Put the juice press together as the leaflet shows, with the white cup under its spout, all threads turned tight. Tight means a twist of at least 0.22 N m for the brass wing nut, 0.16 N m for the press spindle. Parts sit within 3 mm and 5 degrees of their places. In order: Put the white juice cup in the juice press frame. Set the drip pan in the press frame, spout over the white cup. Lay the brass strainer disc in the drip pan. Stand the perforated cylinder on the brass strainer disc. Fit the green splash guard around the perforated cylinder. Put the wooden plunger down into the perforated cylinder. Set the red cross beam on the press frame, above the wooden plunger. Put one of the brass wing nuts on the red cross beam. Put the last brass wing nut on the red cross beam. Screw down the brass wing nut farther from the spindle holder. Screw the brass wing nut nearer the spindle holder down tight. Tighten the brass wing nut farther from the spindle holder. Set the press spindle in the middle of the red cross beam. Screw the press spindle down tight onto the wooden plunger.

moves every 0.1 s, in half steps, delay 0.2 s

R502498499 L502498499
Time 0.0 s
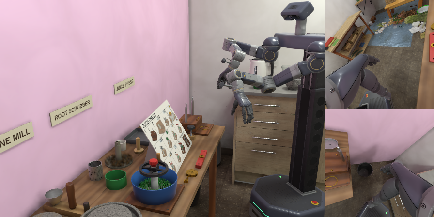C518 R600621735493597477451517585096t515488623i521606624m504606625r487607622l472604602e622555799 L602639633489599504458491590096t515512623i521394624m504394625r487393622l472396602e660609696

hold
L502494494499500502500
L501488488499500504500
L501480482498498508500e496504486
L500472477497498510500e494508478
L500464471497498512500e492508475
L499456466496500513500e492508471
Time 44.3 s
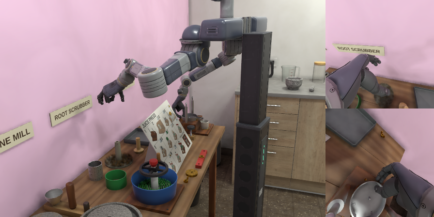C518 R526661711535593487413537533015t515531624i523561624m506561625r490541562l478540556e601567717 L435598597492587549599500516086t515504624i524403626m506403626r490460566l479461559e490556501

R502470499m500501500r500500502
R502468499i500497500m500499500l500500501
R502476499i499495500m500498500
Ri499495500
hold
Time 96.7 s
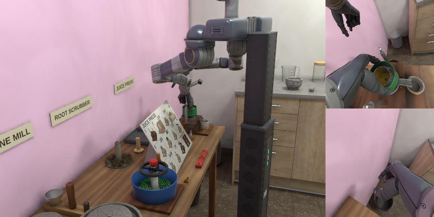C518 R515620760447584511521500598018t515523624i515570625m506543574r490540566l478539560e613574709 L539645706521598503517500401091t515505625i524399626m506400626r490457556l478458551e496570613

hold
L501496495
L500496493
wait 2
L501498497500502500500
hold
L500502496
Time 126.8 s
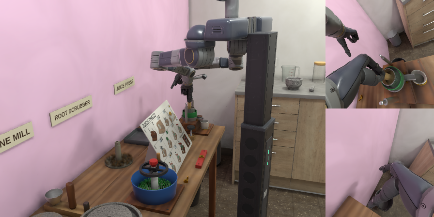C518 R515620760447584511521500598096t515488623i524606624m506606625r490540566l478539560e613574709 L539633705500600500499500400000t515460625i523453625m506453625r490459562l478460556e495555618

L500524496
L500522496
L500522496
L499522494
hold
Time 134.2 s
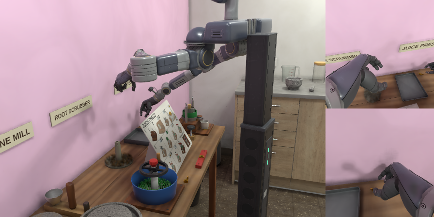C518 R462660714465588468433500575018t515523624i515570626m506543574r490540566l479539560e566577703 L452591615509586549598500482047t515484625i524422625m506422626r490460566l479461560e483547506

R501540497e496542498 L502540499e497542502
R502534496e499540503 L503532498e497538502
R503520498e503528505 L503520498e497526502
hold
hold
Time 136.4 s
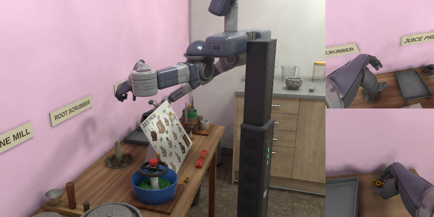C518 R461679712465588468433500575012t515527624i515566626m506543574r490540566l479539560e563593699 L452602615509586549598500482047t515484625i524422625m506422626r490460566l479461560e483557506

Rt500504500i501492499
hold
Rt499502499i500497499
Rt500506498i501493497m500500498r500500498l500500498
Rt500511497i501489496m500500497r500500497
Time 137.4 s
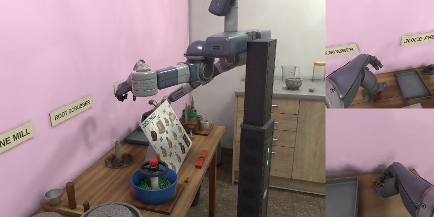C518 R462679712465588468433501575004t516531624i516558625m506544571r490540562l479539557e563593699 L452602615509586549598500482047t515484625i524422625m506422626r490460566l479461560e483557506

Rm500500497l500500498
R504494500m500500497r500501497l500500498
R510478501
R518458503t501511497m500500497r500501498l500501498e522468531
R543442510
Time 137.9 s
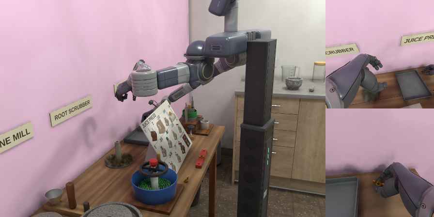C518 R462678712465588468433501575004t515532624i516558626m506544566r490540558l479540553e565592700 L452602615509586549598500482047t515484625i524422625m506422626r490460566l479461560e483557506

R566436515
R580434519i501489496m500501499r499501499l500501499
R583432520500498500500
R583432520e584448535
R583434520t502511497r500502499e579440529
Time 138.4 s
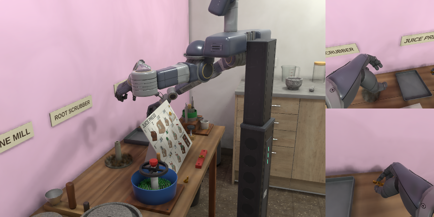C518 R476663716465588469434500575004t515532624i516558625m506544563r490541557l478541551e586584712 L452602615509586549598500482047t515484625i524422625m506422626r490460566l479461560e483557506

R583434520e573432523
R583432520e573426516
R581432521e569420509
R581432521e567418501
R581432521497498499500e563412494 Le497498502
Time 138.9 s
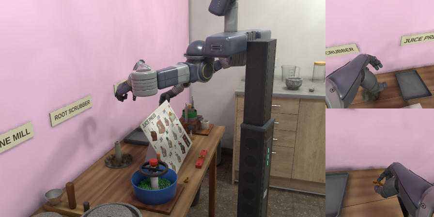C518 R498644723465588469433500575005t515532624i516558625m506545563r490543556l478542551e608566717 L452602615509586549598500482047t515484625i524422625m506422626r490460566l479461560e483557506

R581432521
R580432519
R577432518500498500500
R573438518
R563446517
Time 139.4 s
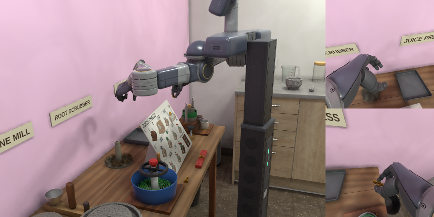C518 R520626729465588468433500574005t515532624i516558625m506545563r490543556l478542551e629549712 L452602615509586549598500482047t515484625i524422625m506422626r490460566l479461560e483557506

R548458512e545500474
R533470509e527496482
R516484504
hold
hold
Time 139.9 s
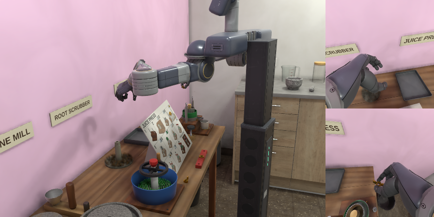C518 R533615733466588468432500574005t515532624i516558625m506545563r490543556l478542551e641548705 L452602615509586549598500482047t515484625i524422625m506422626r490460566l479461560e483557506

hold
hold
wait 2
R499500498
hold
hold
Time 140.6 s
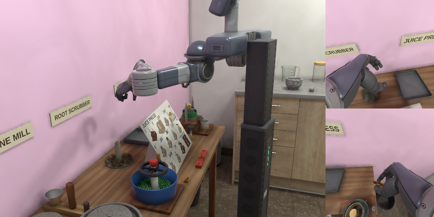C518 R533615733466588468432501574005t515532624i516558625m506545563r490543556l478542551e640549705 L452602615509586549598500482047t515484625i524422625m506422626r490460566l479461560e483557506

hold
B498498502
B494492507
B489484514
B483475520
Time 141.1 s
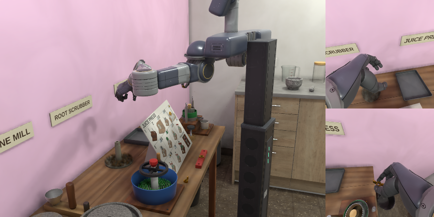C518 R533615732466588468432501573005t515532624i516558625m506545563r490543556l478542551e641549706 L453602614509586550598500483047t515484625i524422625m506422626r490460566l479461560e486557506

B478467527
B474460533
B470454538
B467450542
B465446545
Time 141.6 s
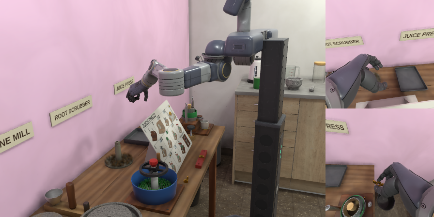C518 R539615735470588464424500565005t515532624i516558625m506545563r490543556l478542551e649549720 L472601609503586550600500493047t515484625i524422625m506422626r490460566l479461560e516557504

R503500501 B465444547
B464443547
B464444547
B465446545
B467449542
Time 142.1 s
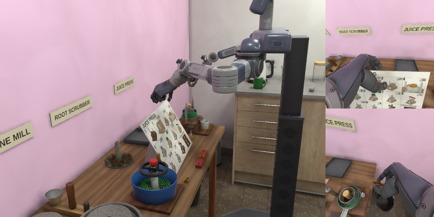C518 R547615740476588459414501551005t515532624i516558625m506545563r490543556l478542551e657549745 L503601604494586550599500511047t515484625i524422625m506422626r490460566l479461560e565557508

Rt503511497i502490497 B470453538
B474459534
B478466529
B482474522
B488483515
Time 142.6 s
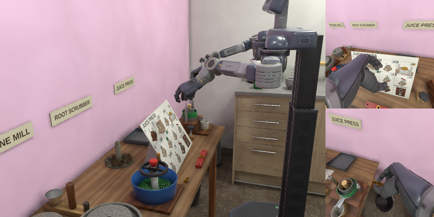C518 R553615745482588456408501538005t517532624i516558626m506545563r490543556l478542551e661549765 L529601605487587548597501525047t515484625i524422625m506422626r490460566l479461560e602557518

B494491508
hold
hold
hold
hold
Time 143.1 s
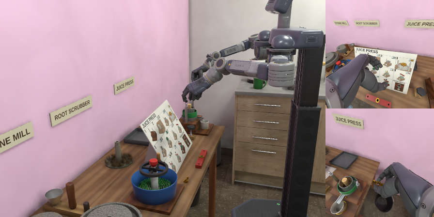C518 R553615745484588456407501536005t517532624i516558626m506545563r490543556l478542551e661549769 L533602604486586548596500528047t515484625i524422625m506422626r490460566l479461560e610557521

Rt500511497
hold
hold
hold
hold
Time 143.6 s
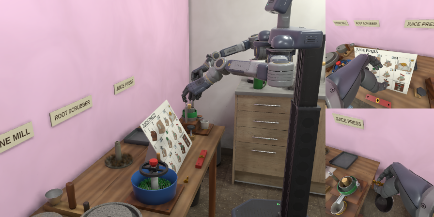C518 R554615746484588456407500536004t516532624i516559626m506545563r490543556l478542551e662549769 L534601604486587548596500528047t515484625i524422625m506422626r490460566l479461560e610557521

L506520496498504500500
L510542491496508498500
R504498500 L513562487492514498500e512524497
L515576483490518499500e514522497
L515586483488522499500e512522497
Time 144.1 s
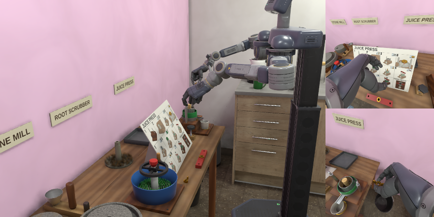C518 R553615746484588456407501536004t516532624i516559626m506545563r490543556l478542551e662549769 L535610603490588546598500522047t515484625i524422625m506422626r490460566l479461560e612561520

L515592483486524499500e502518502
L515592483482526499500e494510502
L515590485482528499500
L517590485482530501500
L517590483482530501500
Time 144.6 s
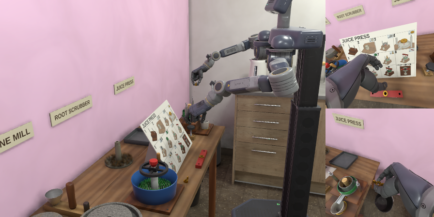C518 R553615746484588456407501536004t516532624i516559626m506545563r490543556l478542551e662549769 L539635598500594534600500498047t515484625i524422625m506422626r490460566l479461560e612565520

L517590483484526503500e482518509
L517590485486522503500e487532511
L515584485490518503500e493538510
L513572487492514502500
L511554489494510500500
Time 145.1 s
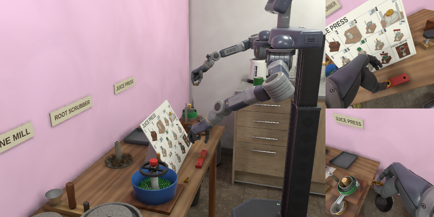C518 R553615746484588456407501536004t516532624i516559626m506545563r490543556l478542551e662549769 L543660593505598520597500475047t515484625i524422625m506422626r490460566l479461560e609572522

L510538491496506500500
L506518496
hold
hold
hold
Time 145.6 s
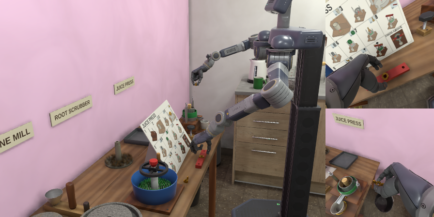C518 R553615746484588456407501536004t516532624i516559626m506545563r490543556l478542551e662549769 L545669592505598517595500470047t515484625i524422625m506422626r490460566l479461560e609577524

hold
L500500498
L498500498
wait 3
L502512500
L504528502
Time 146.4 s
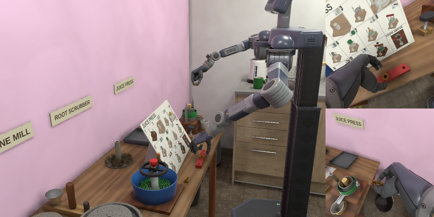C518 R553615746484588456407501536004t516532624i516559626m506545563r490543556l478542551e662549769 L544669592506598517595500470047t515484625i524422625m506422626r490460566l479461560e609576524

L504534502
L502530502
L502524502
L504520502
hold
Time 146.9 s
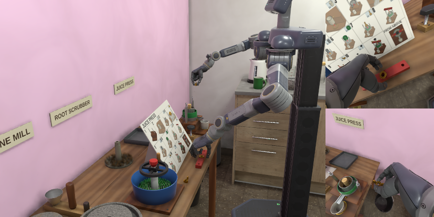C518 R553615746484588456407501536004t516532624i516559626m506545563r490543556l478542551e662549769 L545676592506598517595500470047t515484625i524422625m506422626r490460566l479461560e610583526

L502502498
hold
hold
Lt500495500i500504500m500505500
Lt500487500i500512500m500513500
